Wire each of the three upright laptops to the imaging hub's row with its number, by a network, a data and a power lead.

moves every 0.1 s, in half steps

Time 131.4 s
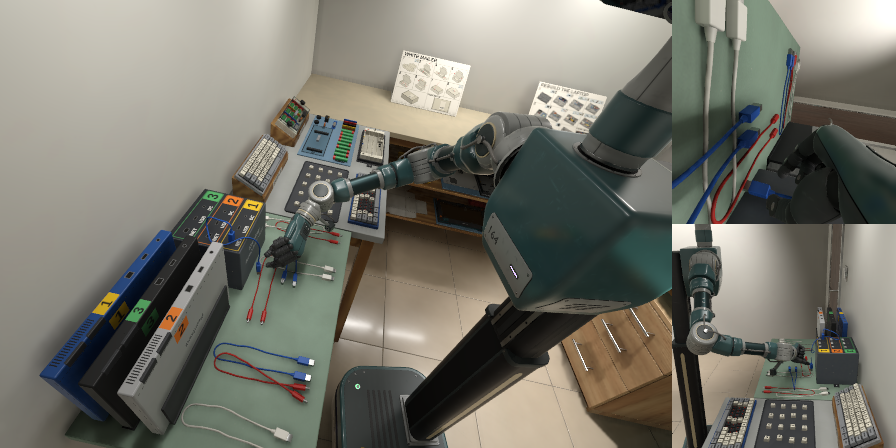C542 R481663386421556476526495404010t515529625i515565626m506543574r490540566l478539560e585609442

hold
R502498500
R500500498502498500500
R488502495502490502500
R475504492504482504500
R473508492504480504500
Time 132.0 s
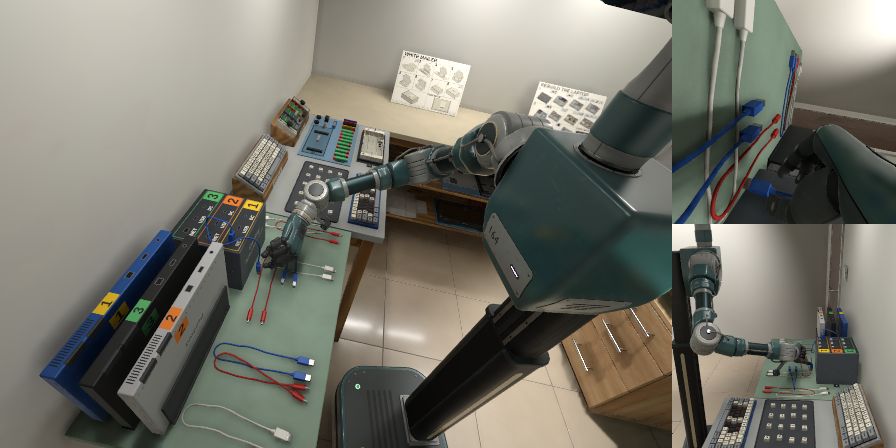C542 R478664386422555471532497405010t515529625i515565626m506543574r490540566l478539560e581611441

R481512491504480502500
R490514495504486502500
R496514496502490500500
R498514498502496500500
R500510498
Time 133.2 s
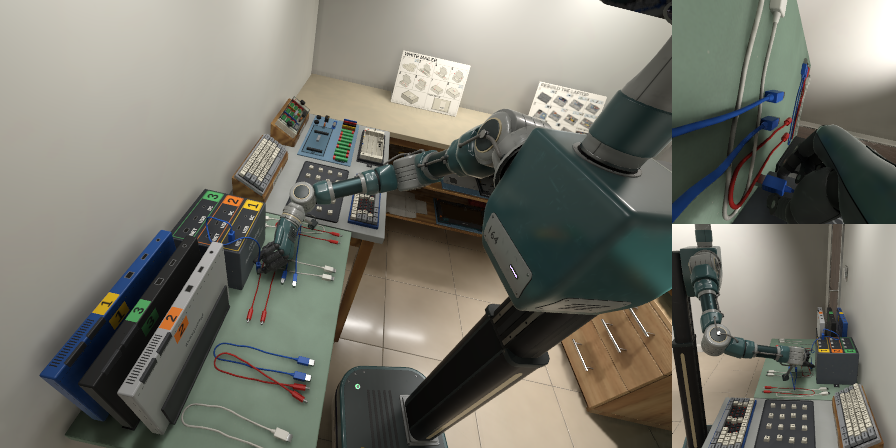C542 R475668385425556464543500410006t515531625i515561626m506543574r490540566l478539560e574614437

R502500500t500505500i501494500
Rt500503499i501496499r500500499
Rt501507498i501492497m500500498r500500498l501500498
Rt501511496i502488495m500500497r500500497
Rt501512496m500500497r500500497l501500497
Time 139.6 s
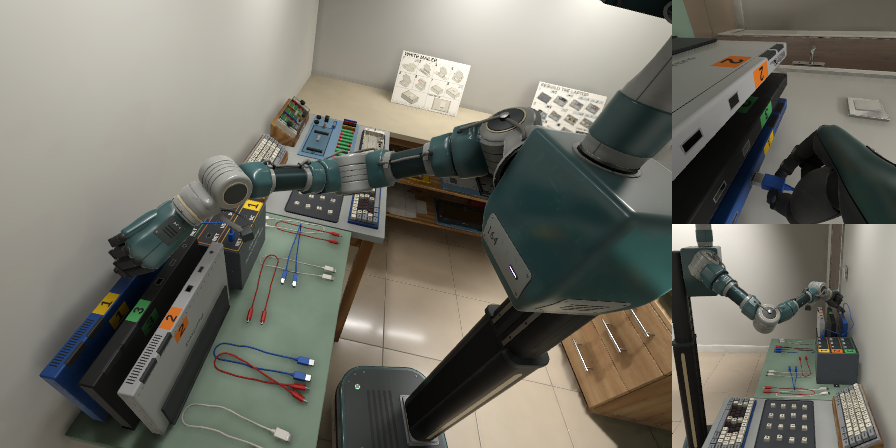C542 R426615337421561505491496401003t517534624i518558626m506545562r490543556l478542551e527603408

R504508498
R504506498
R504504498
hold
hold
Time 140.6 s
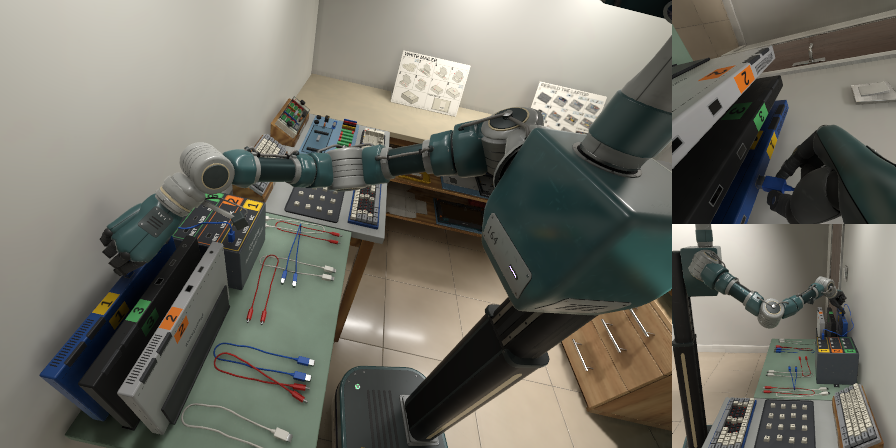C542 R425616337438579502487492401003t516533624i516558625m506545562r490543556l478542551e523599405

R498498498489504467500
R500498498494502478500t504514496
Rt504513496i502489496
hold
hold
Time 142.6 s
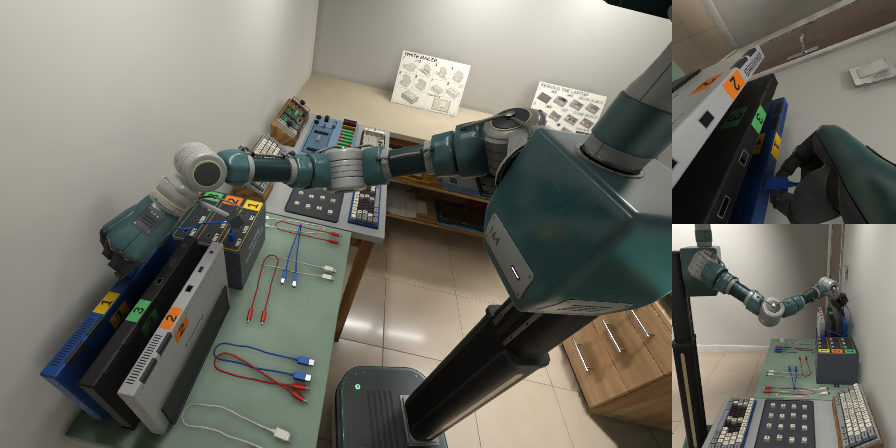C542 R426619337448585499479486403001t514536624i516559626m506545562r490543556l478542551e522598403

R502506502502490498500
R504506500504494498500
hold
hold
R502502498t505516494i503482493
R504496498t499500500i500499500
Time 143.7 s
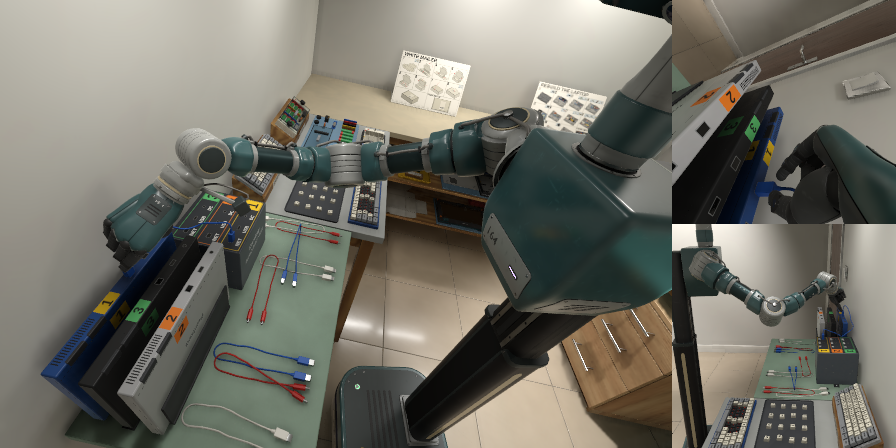C542 R430612337449586498483487402006t515532623i516561625m506545562r490543556l478542551e522597406

R569470488498498478500t500497501i499503500r500499503l500499503
R585492485498498472500m500499508r500498506l500498506
R593514480500498470500m500500505r500500504
R597530482499498468500m500500503r500500504l500500503
R595538482500498470500m500500502r500500502l501500502
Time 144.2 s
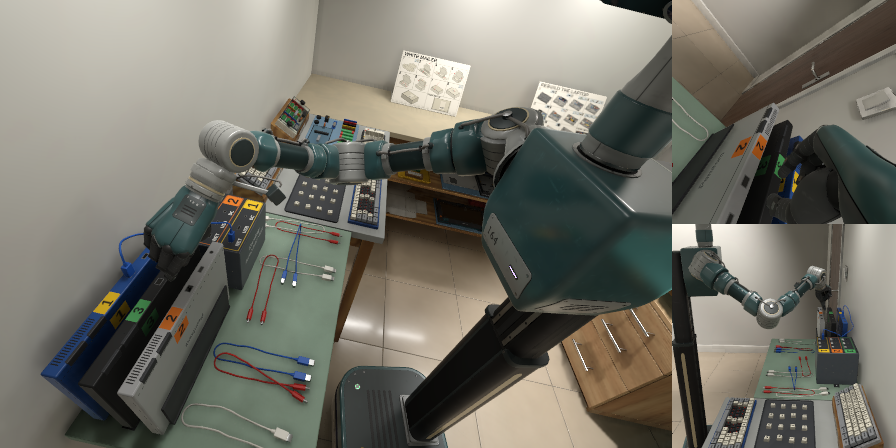C542 R452612334470595496482490402010t515529624i515565625m507543570r490541563l478539557e525598410

R593544482500498470500m500500502r500500502
R589548483500498472500m500500502
R587554483500498472500m500500502r500499502l500500501
R585558483500498472500m500500502
R581562485500498470500
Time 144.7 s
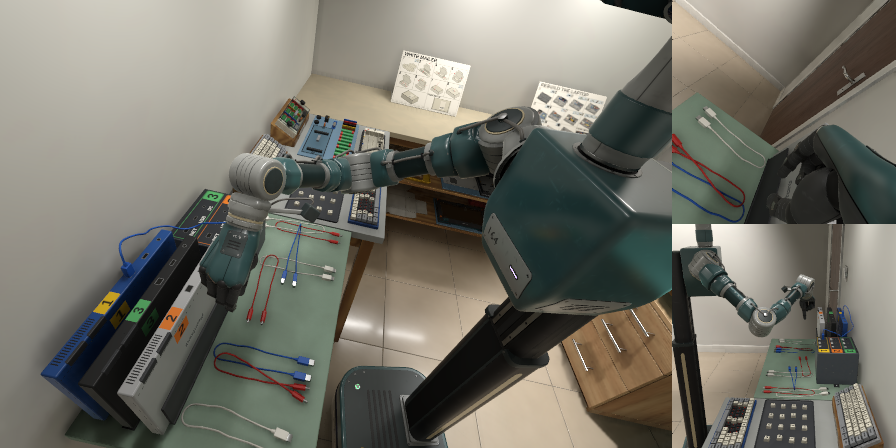C542 R476626330495600495481494402010t515529624i515565625m507543573r490540566l478539559e532606413

R577566488500498470500
R573572488497498468500
R567578489497498468500
R557580489497498466500
R550582492497498464500
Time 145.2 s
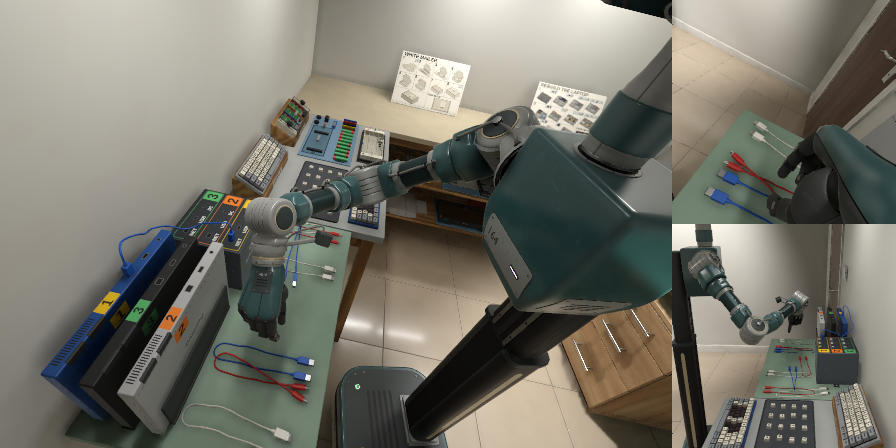C542 R495645327524597494482498402010t515529624i515564625m507543574r490540566l478539559e541614412

R540580495497498466500
R530576496497498468500
R520568496498498474500
R514558497499500482500
R508534497499500490500
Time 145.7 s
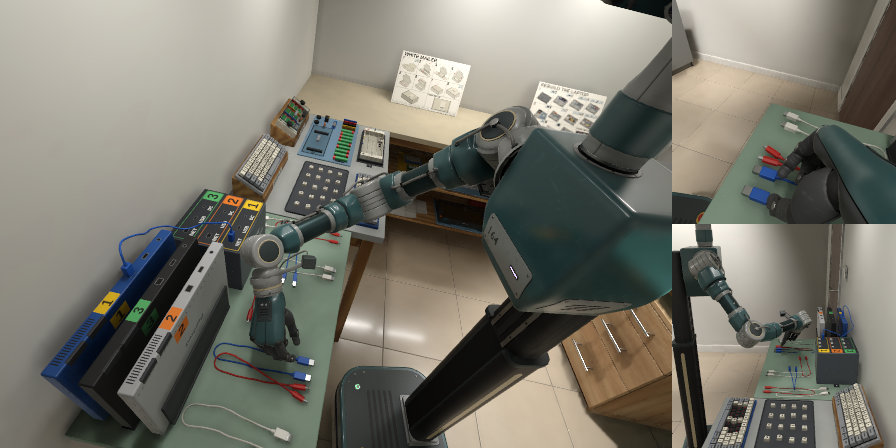C542 R503664326548587492483500401010t515529624i515564625m507543574r490540566l478539559e544620406

hold
hold
R502498500500500502500
hold
R504502498
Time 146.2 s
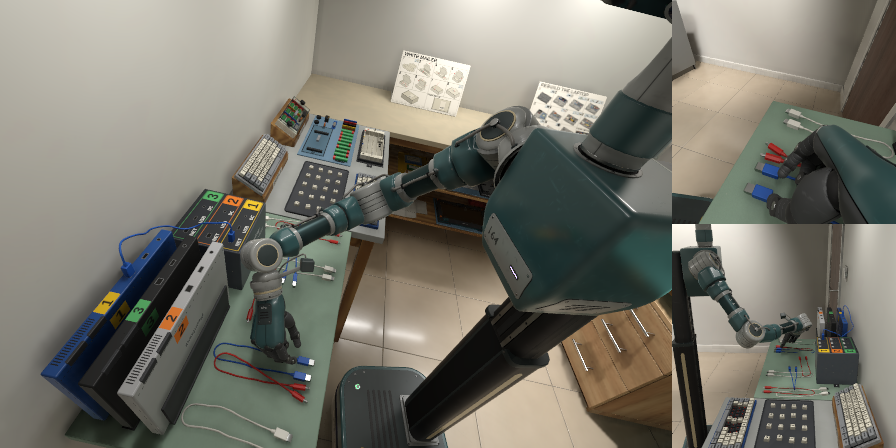C542 R503665326550586491483500401010t515529624i515564625m507543574r490540566l478539559e544620406

R510512497498502500500
R518522497
R520526498498502502500
R516526497498504502500
R510524497
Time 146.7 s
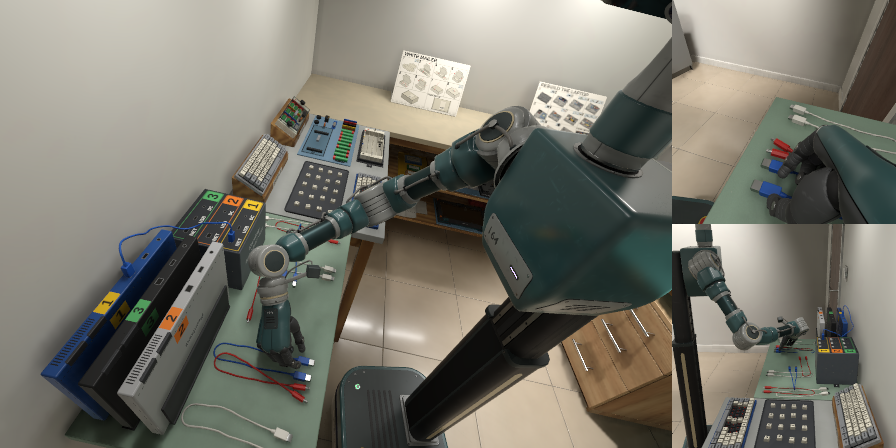C542 R507670326549587489481498402010t515529624i515564625m507543574r490540566l478539559e548623407

R506520498498502500500
R504516498
R504512500
hold
R504506498t499500500
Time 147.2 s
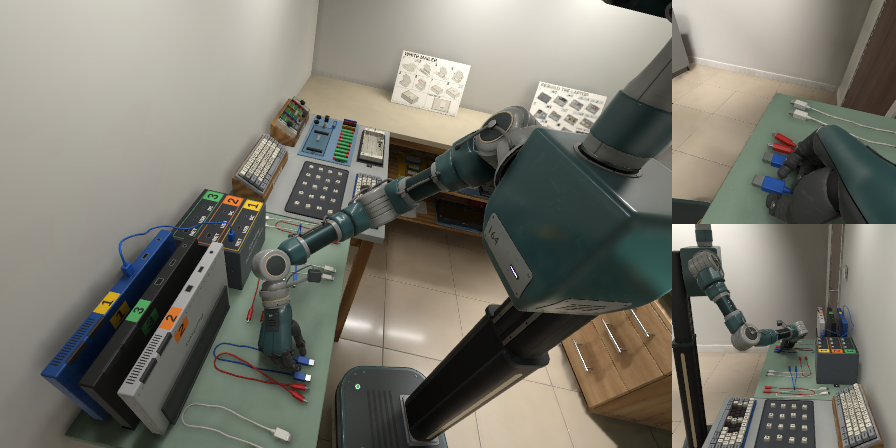C542 R507674326549587488480497402009t517530624i515564625m507543574r490540566l478539559e549623406

hold
Rt498499500
Rt498502500i500497500
R506504498t498504500i500495500
R508504497
Rt499505500i501495500
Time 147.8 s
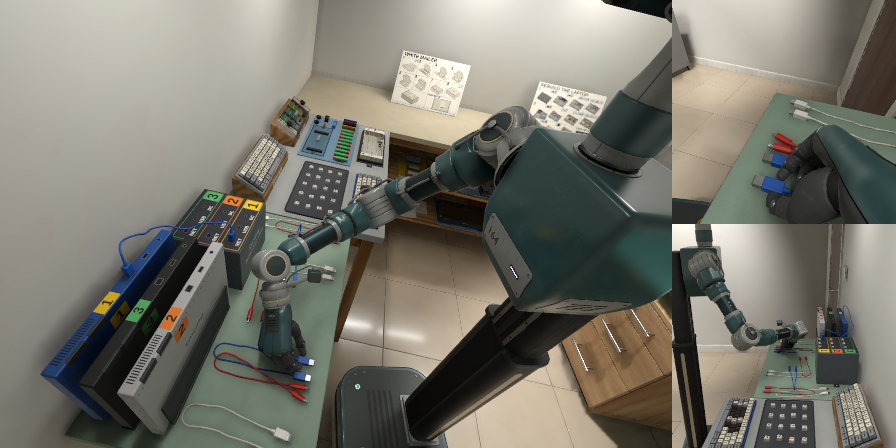C542 R507674326549587488480497402006t516531625i515560626m507543574r490540566l478539559e549623406

R506504498t499505500i501495500
Rt498502499i500498499
Rt499506498i501494498m500500499r500500499l501500499
R506502500t499511496i501490496m500500497r500500497l501500497
R504486500t500517494i503485494
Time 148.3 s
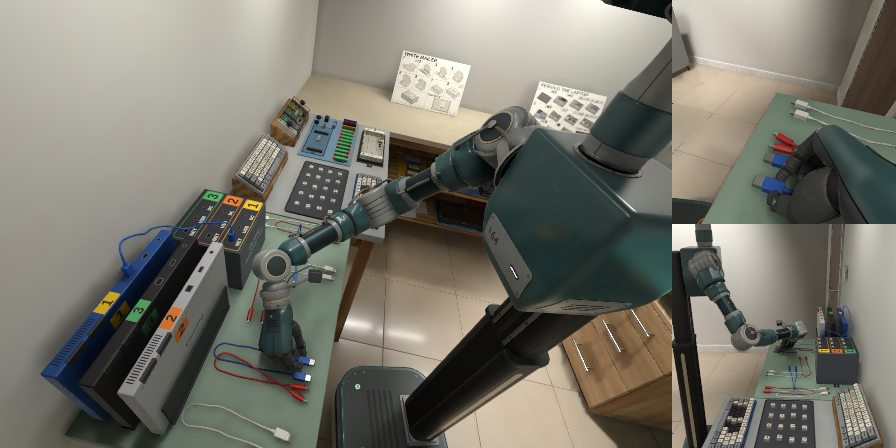C542 R507674326549587488480497402003t516533624i516558625m507543572r490540564l479539558e549623406

R502468498500500502500t501518494i503483493m500500497r500500497l500500497
R498448498500500504500t501515495i502485494m500500497r500500497l500500498
R496436500500500506500t501509497i501491497m500500497r500500497l501501498e486480523
R494418502503500510500t501508498i501493498m500500497r500500497l501501498e480476528
R494404502503500514500m500500497r500500497l500501498
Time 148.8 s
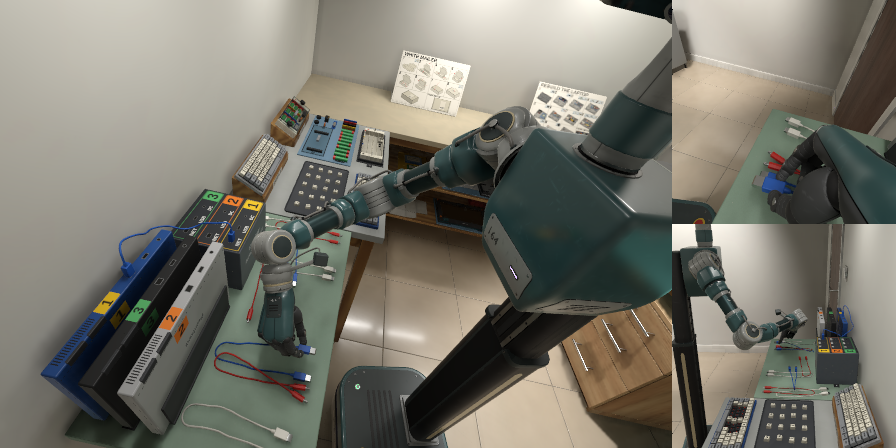C542 R506657326543589489480497402003t516533624i516558625m507544567r490540560l479540554e547620411

R492396501503500518500i502492497m500500497l500500498
R492394503506500520500t501511497i502489496m500500497r500501498l500500498
R492392501506498524500t501513496i502488496l500501498
R492392503506498526500t502515495i502486495m500501498
R492392503506500528500t502517494i502484494r499501499
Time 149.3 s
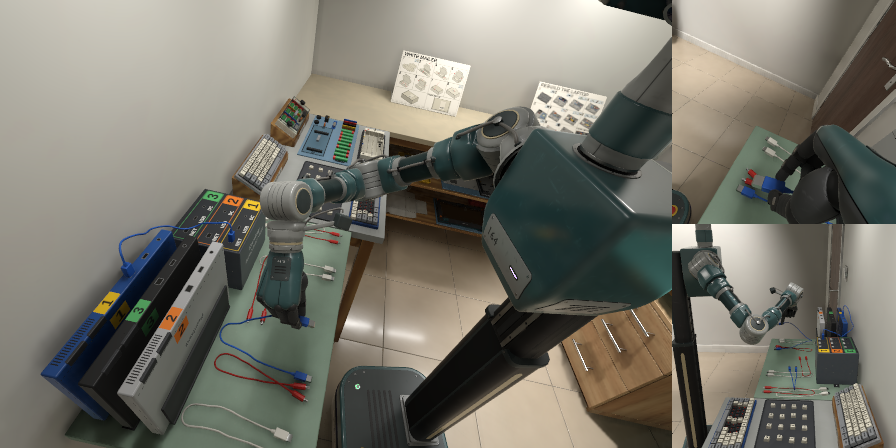C542 R503632327526596493481498402003t516533624i516558625m507544564r491541557l479541551e540612416

R492394503506500530500t502518494i503482493
R492394503507498532500r499501499
R492394503507498534500r500502499
R492394503507500534500t501512497i501488496
R492394503507500536500t501507498i500493498
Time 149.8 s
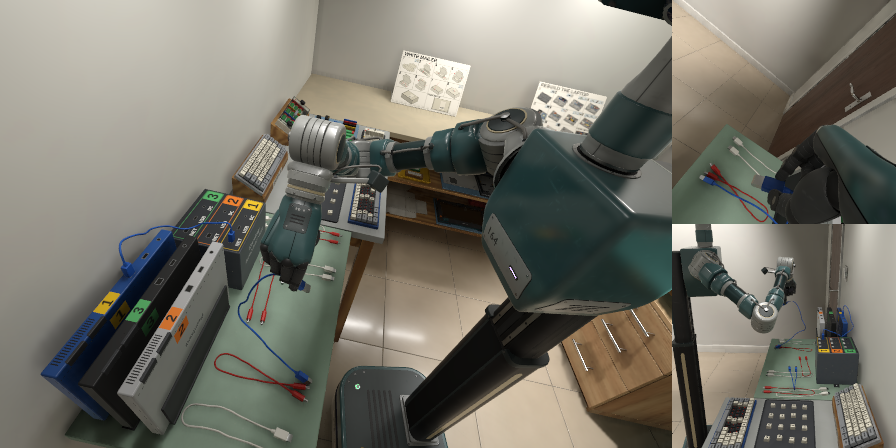C542 R499602329494600500482499402003t516534624i516558625m507545563r490543556l478541551e529599417

R492394501507498536500
R492394503507498536500
R492396503507500536500
R492396503507500536500
R492396501507498534500
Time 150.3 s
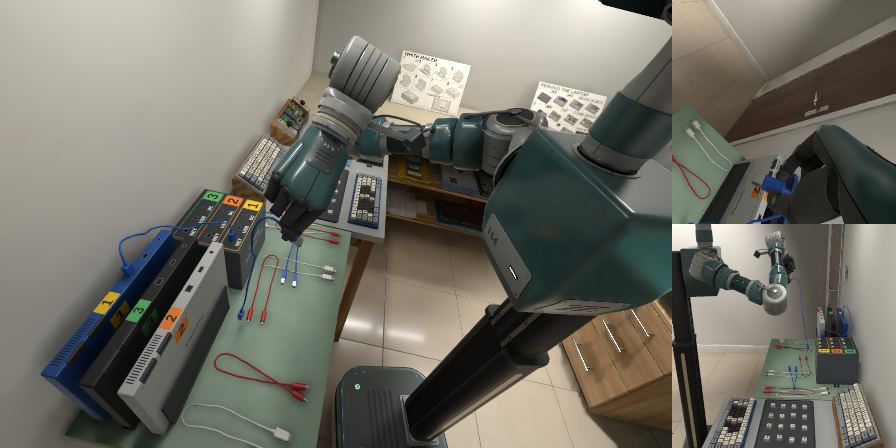C542 R495574331462592505483499401004t517533624i516559626m507545563r490543556l478541551e518582414

R492396501507498532500
R492396503506500530500
R492396503506500530500
R494404500506500526500
R496414500504500520500e494426502
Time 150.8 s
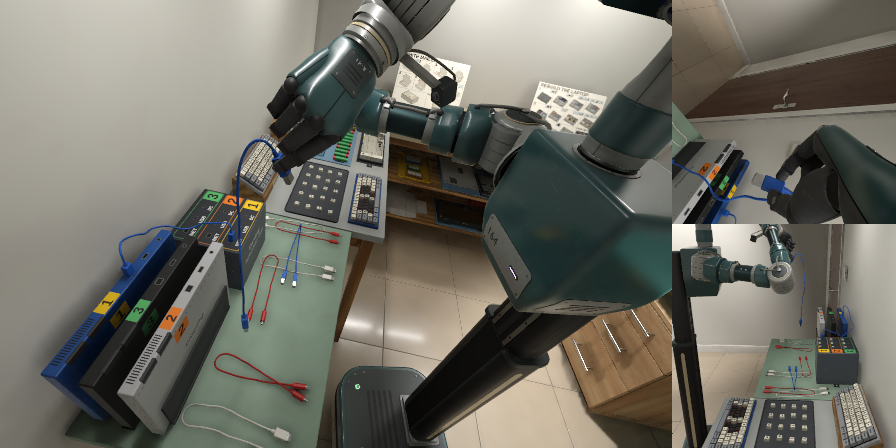C542 R492547332440580510484500401004t517533624i516559626m507545563r490543556l478541551e512563410

R498428498503498514500e499434508
R500442500
R502466498500500504500
hold
hold
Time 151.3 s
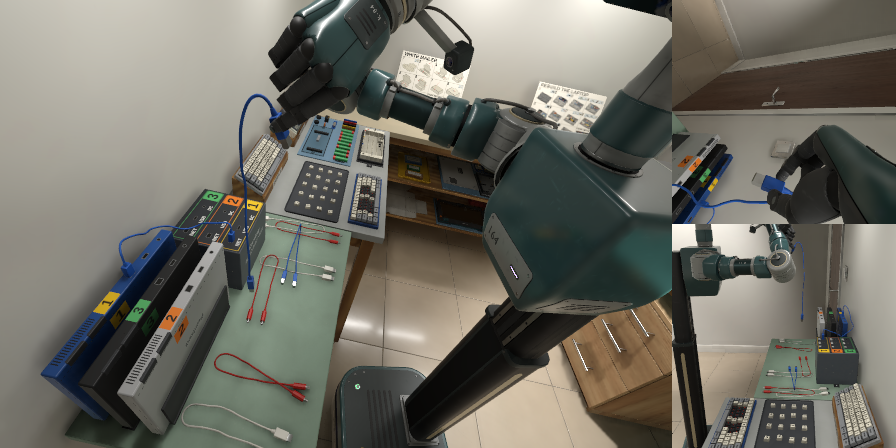C542 R491537332436576510484500401004t517533624i516559626m507545563r490543556l478541551e511552410

hold
hold
hold
hold
hold
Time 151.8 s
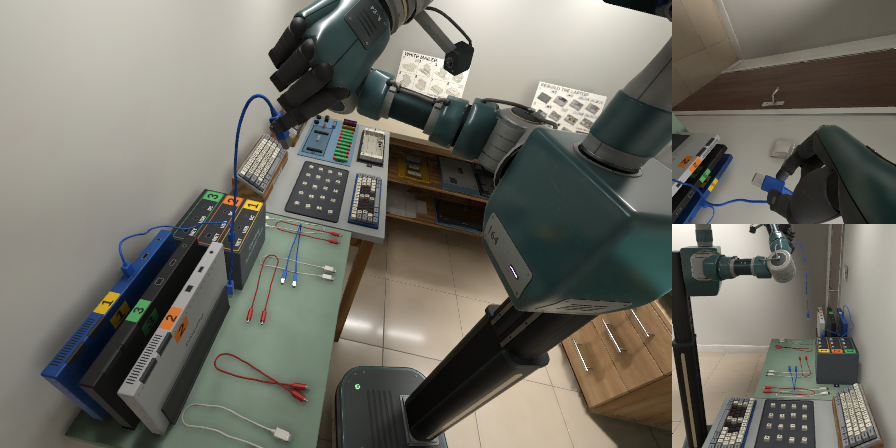C542 R491537332436576510484500401004t517533624i516559626m507545563r490543556l478541551e511552410

hold
hold
hold
hold
hold
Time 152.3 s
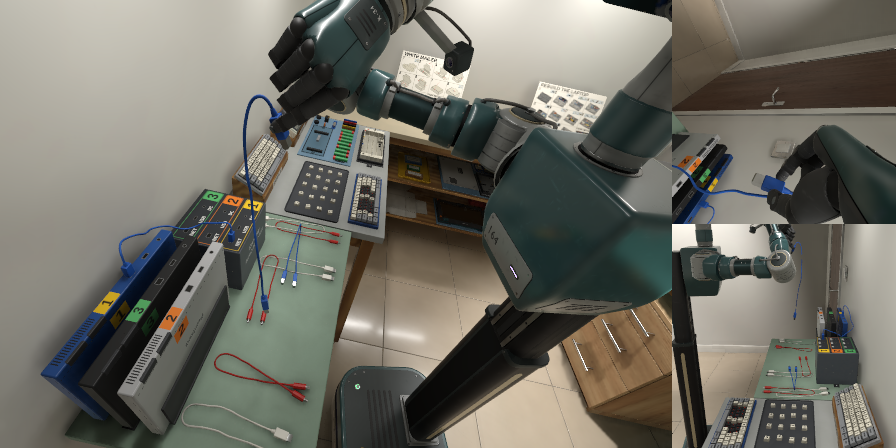C542 R491537332436576510484500401004t517533624i516559626m507545563r490543556l478541551e511552410

hold
hold
hold
hold
hold
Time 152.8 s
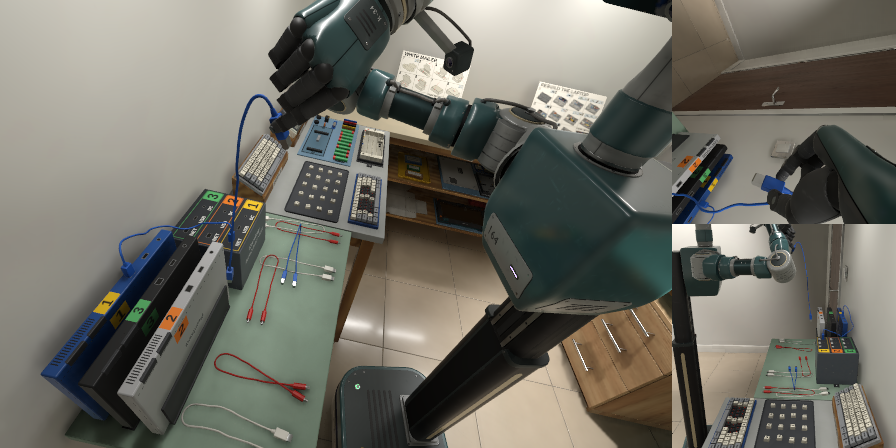C542 R491537332436576510484500401004t517533624i516559626m507545563r490543556l478541551e511552410

hold
hold
hold
hold
hold
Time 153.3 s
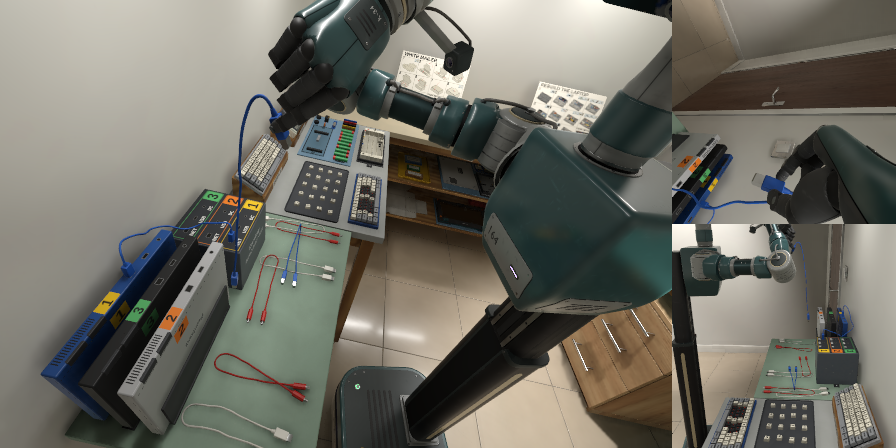C542 R491537332436576510484500401004t517533624i516559626m507545563r490543556l478541551e511552410

hold
hold
hold
hold
hold
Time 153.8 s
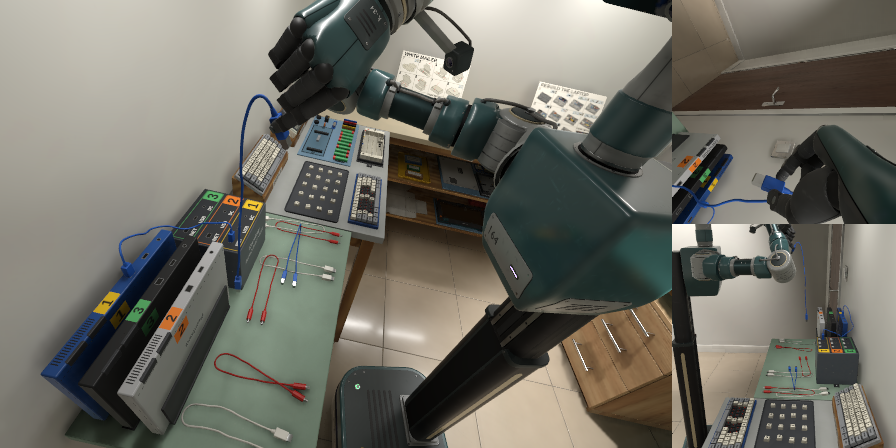C542 R491537332436576510484500401004t517533624i516559626m507545563r490543556l478541551e511552410

hold
Ri501491497
hold
hold
hold
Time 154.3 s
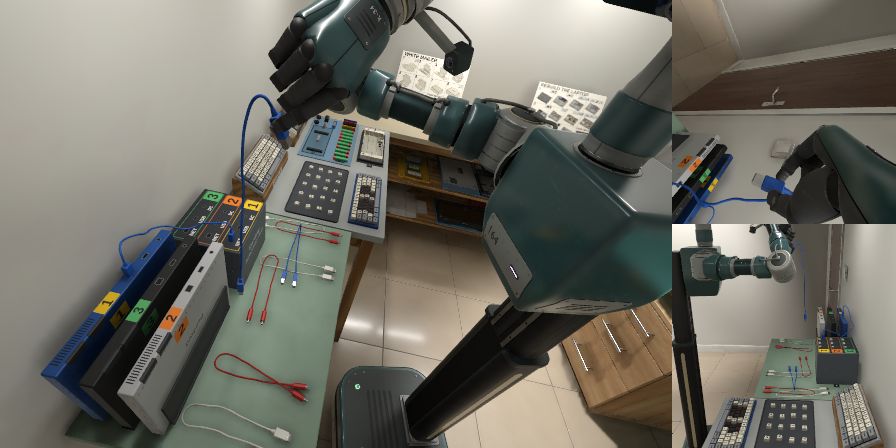C542 R491537332436576510484500401004t517533624i516559625m507545563r490543556l478541551e511552410

hold
hold
hold
hold
hold
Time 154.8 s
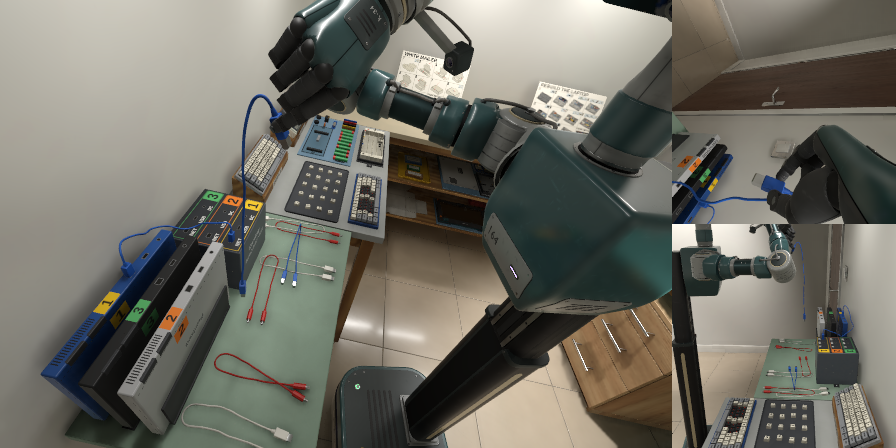C542 R491537332436576510484500401004t517533624i516559625m507545563r490543556l478541551e511552410

hold
hold
hold
hold
R498520496502500498500
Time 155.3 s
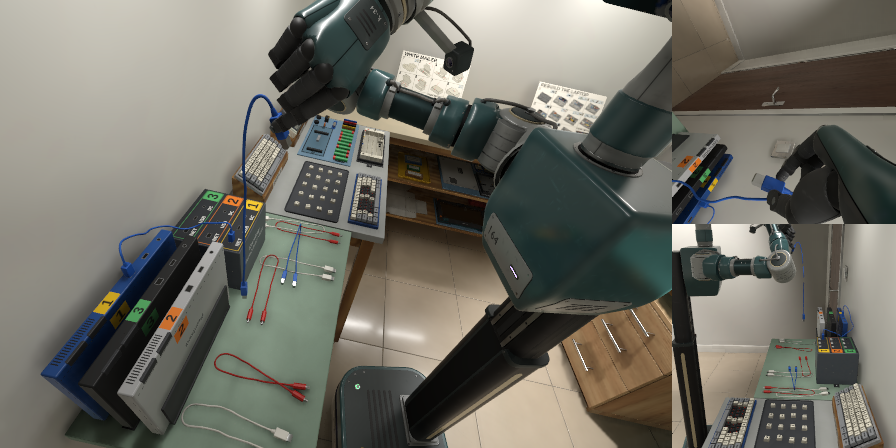C542 R491537332436576510484500401004t517533624i516559625m507545563r490543556l478541551e511552410

R494544495506498498500
R493566493508498495500
R497580490512496495500
R501592490513496493500
R503600490517496493500
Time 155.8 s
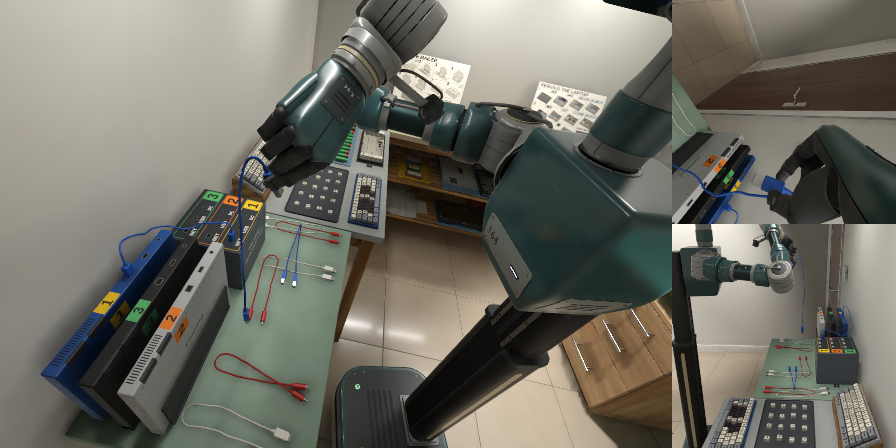C542 R490557331440578516487510401004t517533624i516559625m507545563r490543556l478541551e512561411

R504604494520496494500
R502606496520496498500
R498606502520496500500
R493604509522496502500
R483600517523494506500
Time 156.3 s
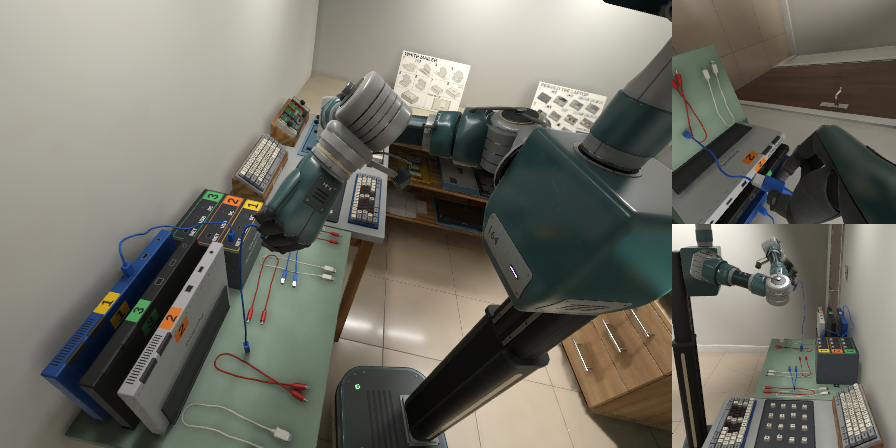C542 R488585332440574529491529405004t517533624i516559625m507545563r490543556l478541551e515573413

R474596526519492511500t501509497i502490496
R463586539515492515500t501511497i502488496
R454572550509492517500t501513496i502487495
R445558559504492520500t501512497i502489496
R437548563500492520500t501513496i502487495
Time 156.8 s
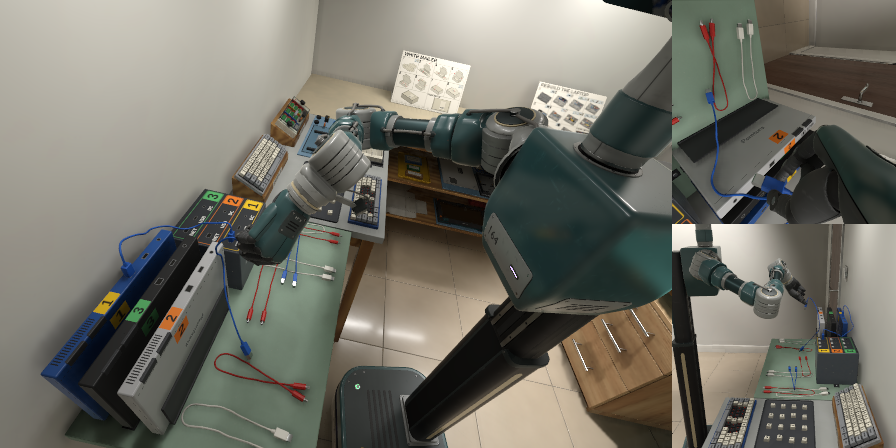C542 R475604345428562531492537408003t517533624i516558625m507545563r490543556l478541551e526582426

R433536568494492521500t501515495i503485494
R429526568490492521500t501517494i503483493
R427520570486494521500t501518494
R427516570482496522500
R427514570478496522500
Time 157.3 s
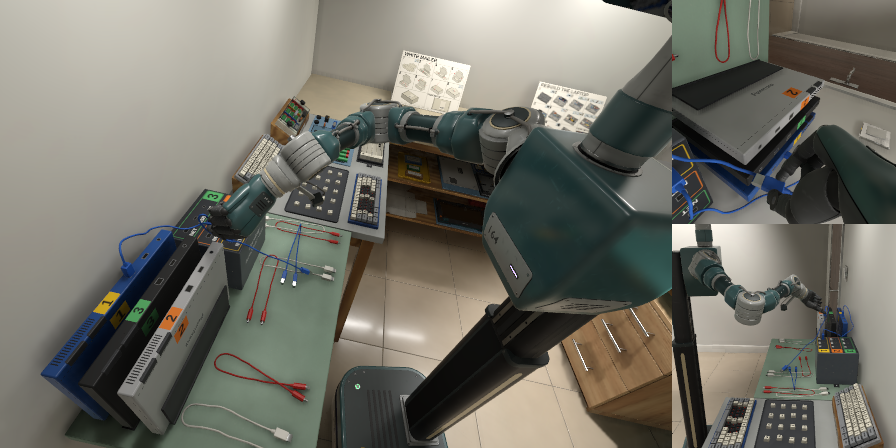C542 R455610364416550521491525404003t517533624i516558625m507545563r490543556l478541551e542583442

R427512568476496522500
R429514566476498520500
R435516561475498518500
R446520549479500516500t501512496i502488496
R459518535483500511500t500507498i501493498
